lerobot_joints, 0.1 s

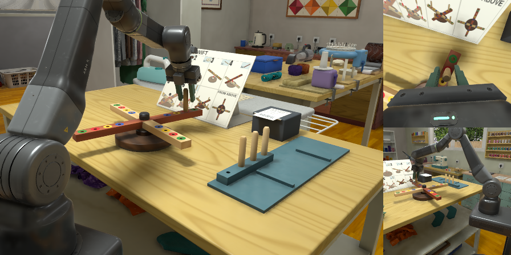R joints -5 43 63 -2 53 6, 731 -17 1110, 34 0 -94, 0 -100 0, 36. Torso joints 545. Base. Camera -309 -486 1399, 87 37 -33, 40 -92 2
{"j1.pos": -4.7, "j2.pos": 43.5, "j3.pos": 63.5, "j4.pos": -1.9, "j5.pos": 53.4, "j6.pos": 5.6, "grip.pos": 33, "t1.pos": 545.0, "forward.pos": 0.0, "left.pos": 0.0, "turn_left.pos": 0.0}

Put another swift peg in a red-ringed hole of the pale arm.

{"j1.pos": -4.6, "j2.pos": 40.5, "j3.pos": 63.2, "j4.pos": -1.9, "j5.pos": 56.6, "j6.pos": 5.7, "grip.pos": 33, "t1.pos": 545.1, "forward.pos": -0.2, "left.pos": -0.1, "turn_left.pos": 0.0}
